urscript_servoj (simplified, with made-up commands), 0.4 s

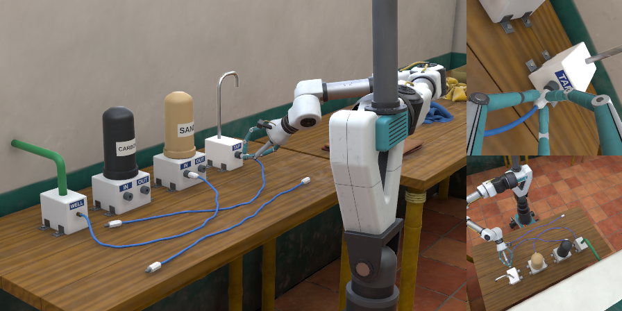R joints 106 88 -110 116 -135 45 -63, 615 -439 60, 78 -10 -62, 19 -90 39, 12, tips 0 -13 198, 7 4 197, -14 7 198. Torso joints 290. Camera -509 1387 758, 51 -80 -31, -84 -54 0
servoj([1.8581, 1.5299, -1.9180, 2.0279, -2.3567, 0.7801, -1.1078])
rq_move(238)
set_thumb([0.000, -0.013, 0.198])
set_index([0.007, 0.004, 0.197])
set_middle([-0.014, 0.007, 0.198])
set_torso([0.290])

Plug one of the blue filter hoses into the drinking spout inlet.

servoj([1.8515, 1.5123, -1.9196, 1.9961, -2.3508, 0.7632, -1.1128])
rq_move(224)
set_thumb([-0.001, 0.013, 0.187])
set_index([-0.011, -0.009, 0.188])
set_middle([0.018, -0.016, 0.181])
